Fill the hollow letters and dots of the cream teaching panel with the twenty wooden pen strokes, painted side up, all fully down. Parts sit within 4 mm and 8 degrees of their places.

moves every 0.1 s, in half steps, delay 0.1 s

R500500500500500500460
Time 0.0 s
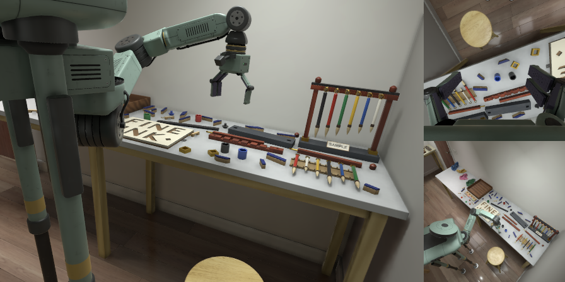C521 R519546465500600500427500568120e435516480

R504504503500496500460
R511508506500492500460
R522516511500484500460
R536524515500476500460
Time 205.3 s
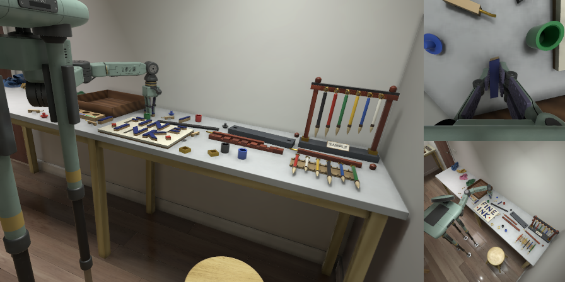C521 R419604621500600500434500425017e348547565

R503424495500514500500
R513416476500524500500
R523426456500532500500
R536450434500538500500
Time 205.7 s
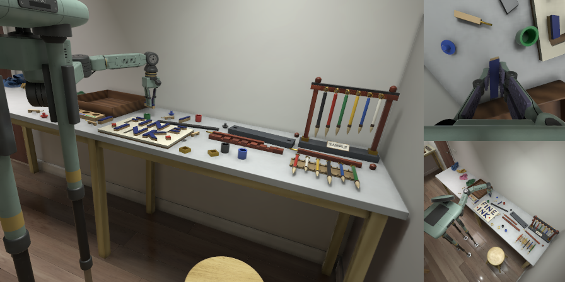C521 R420590619500600500427500431017e349540564

R540476422498538502500
R546490413498538502500e504502501
R547498411498538500500
R547500411500538500500
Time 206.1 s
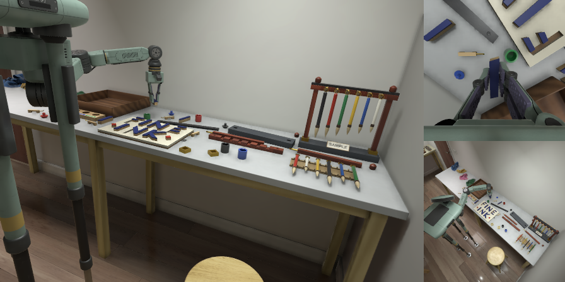C521 R429583604500600500411500454017e349537564

R546502413500538500500
R548500414498538500500
R548500412498538500500
R547500410498538500500
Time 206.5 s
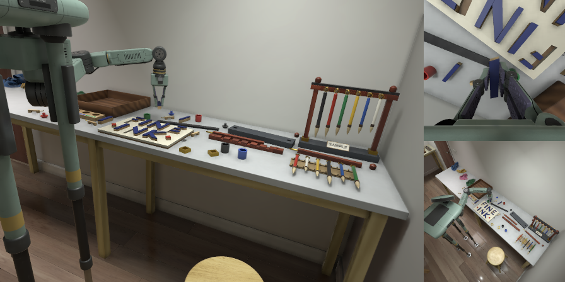C521 R438583585500600501402500480017e352537564

R547500411498538500500
R546500413498538500500
R546504415500538500500
R543514417500538500500
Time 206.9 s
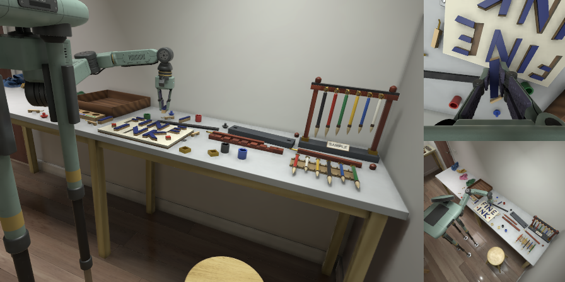C521 R449583567500600500400500508017e359537565

R540526422500536500500
R529542449498528500500
R515550475498520500500
R504544489498512500500
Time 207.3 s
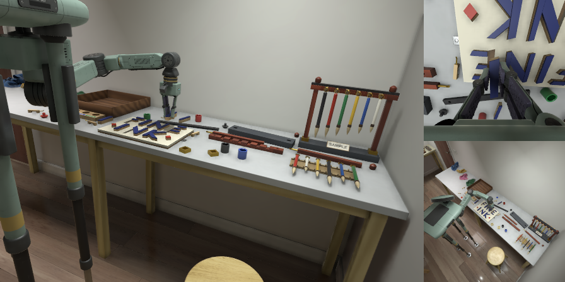C521 R457588552500600500406500533017e368539565

R501528496
R500516502
R500508502
R500504502
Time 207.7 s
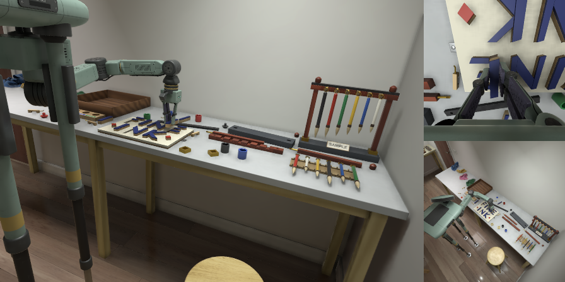C521 R457595550500600500407500538017e369543566

R500502500
hold
hold
hold
R500506500
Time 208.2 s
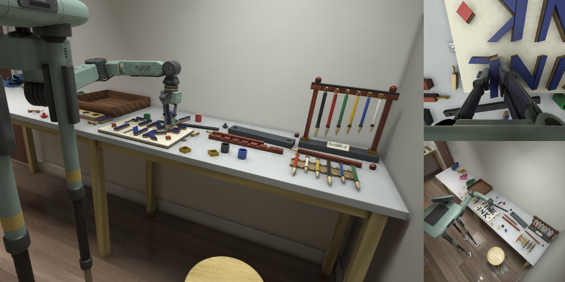C521 R457595550500600500407500538017e369543566

R500510500
R500516500
R502516500
R502516500
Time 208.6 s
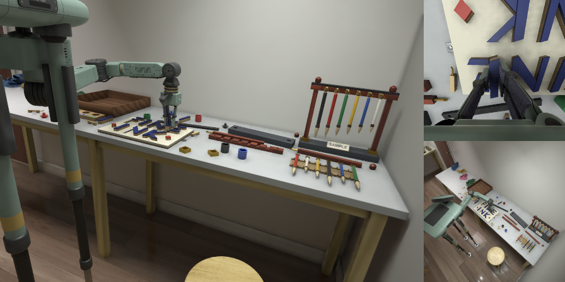C521 R457598550500600500407500538017e369544566

R504512499
R502508498
R502506498
R500508500
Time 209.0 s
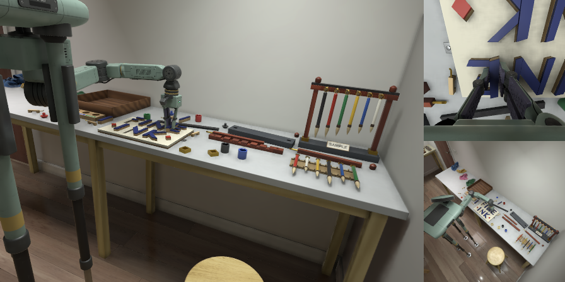C521 R458600550500600500407500538017e369545566

R500508500
R500508500
R500510500
R500508500
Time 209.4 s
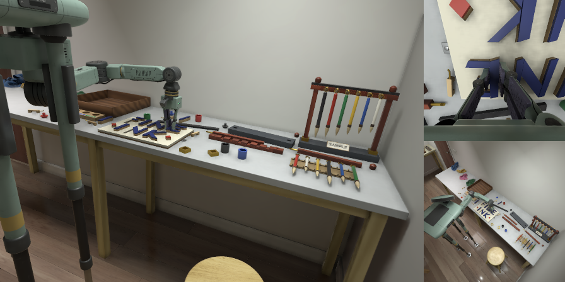C521 R458602550500600500407500538017e369546566

R500506500
hold
hold
R500502500500502500510
R500502500500502500506
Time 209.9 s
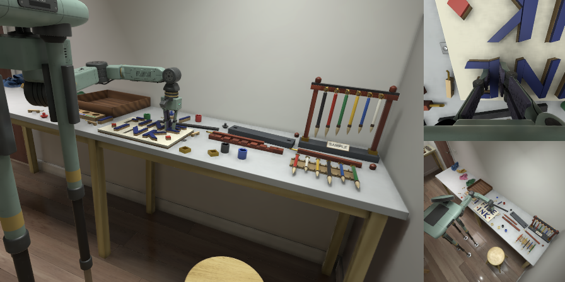C521 R458603550500600500407500538017e369547566

R500502500500500500500
hold
R500492500
R500480500
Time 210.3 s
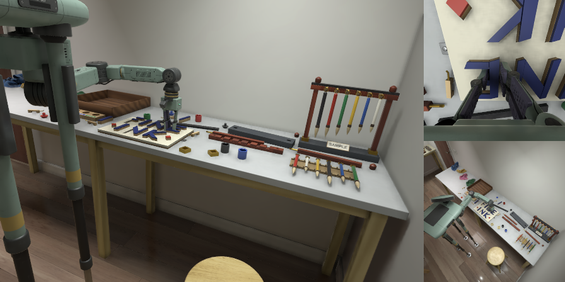C521 R458603550500600500408500538023e369547566

R501458506500502500500
R501434515500504500500
R506428540500506500505
R514444572500508500500
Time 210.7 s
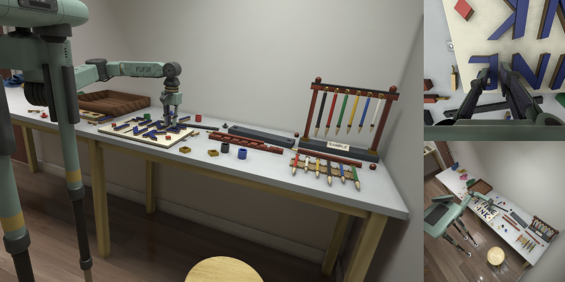C521 R458594552500600500408500539023e369542565

R519466598500510500500
R519486610500510500500
R520498614502510500500
R520502614502508500500
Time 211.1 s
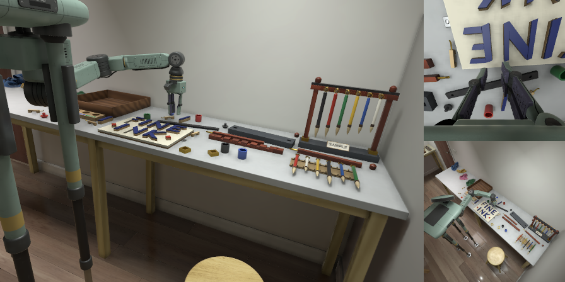C521 R461586570500600499411501545028e372539565

R522504613502508500500
R520506612502510498500
R518518593502508498500
R512536564502506500500
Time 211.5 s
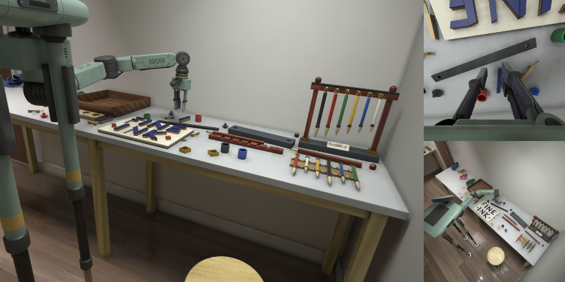C521 R466586593500600499414501551028e382540563

R507542534
R503536515
R502522502
R500512500502500498500
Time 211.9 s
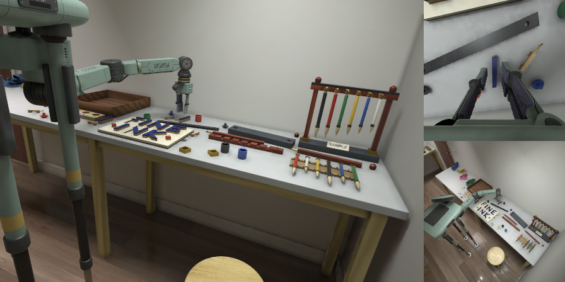C521 R467594602500600499415500553028e387543562

R500508500
hold
hold
hold
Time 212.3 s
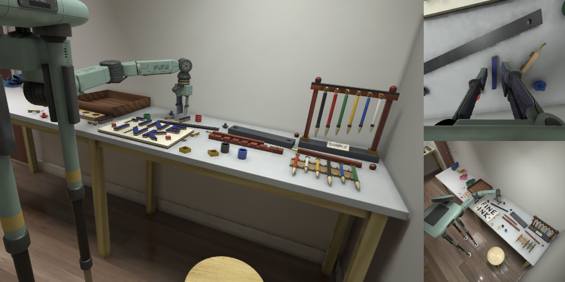C521 R467595602500600500415500553028e386544563

R500510500
R500522500
R500534500
R500536500
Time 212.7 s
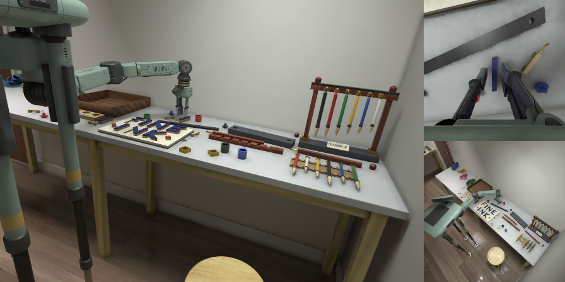C521 R467598602500600500415500553028e386545563

R500530502
R500522502
R500512500
hold
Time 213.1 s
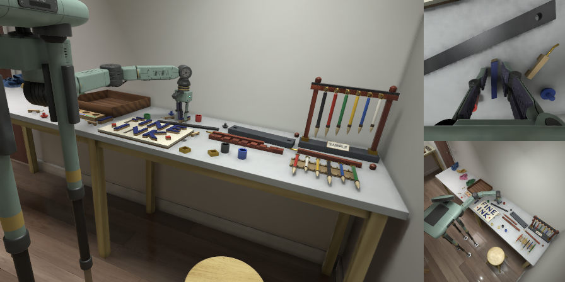C521 R467604602500600500415500553028e386548563

hold
R500500500500500500472
hold
hold
hold
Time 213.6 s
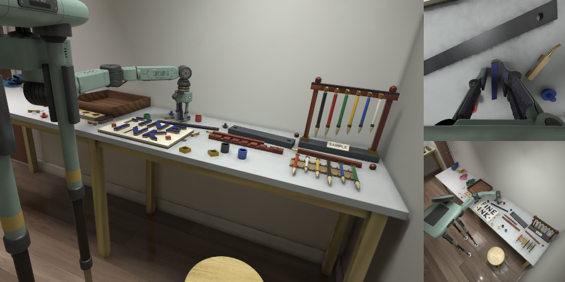C521 R467605602500600500415500553025e386548563

hold
hold
hold
hold
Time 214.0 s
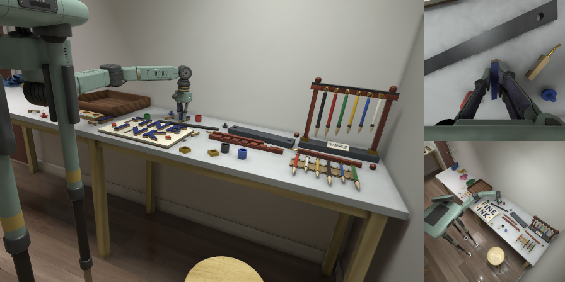C521 R467605602500600500415500553012e386548563

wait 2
R500488500
R500472500
R498446500
R495426495500498500500
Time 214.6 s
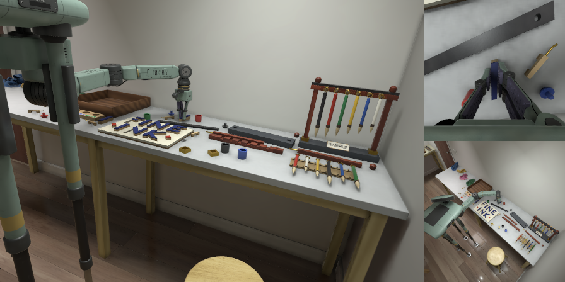C521 R467602602500600500415500553012e386547563

R482414478500496500500e479464502
R464422458500496502500
R443448439500494502500
R432476425
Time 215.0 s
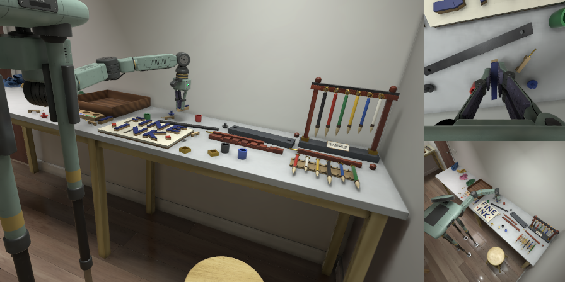C521 R464586598501600501414500552012e381540563

R427494418498494500500
R429498418498494500500
R427500416498494502500e411476494
R425502417498496502500e415470489
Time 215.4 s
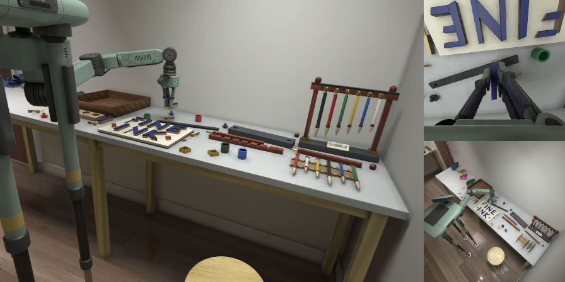C521 R449582582501600502412500548012e361538565

R425502417496494501500e417484487
R425502415496494501500e423494486
R427502418498494502500
R429502418498494502500
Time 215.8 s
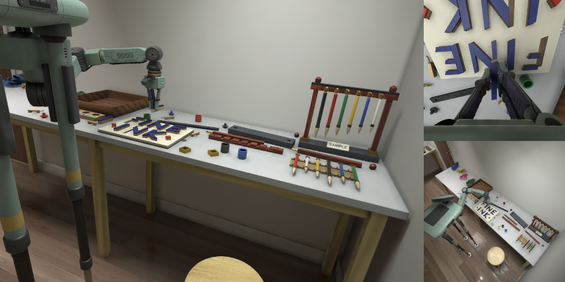C521 R434582564501600501410500544012e344534562

R427502416
R427504418498496502500
R432516423498494502500
R439528430498494502500
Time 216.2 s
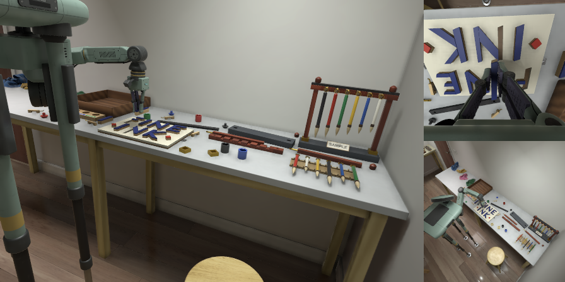C521 R419583547500600501409500541012e329533558

R457544450
R477552473498498500500
R492544490498498500500
R499528496
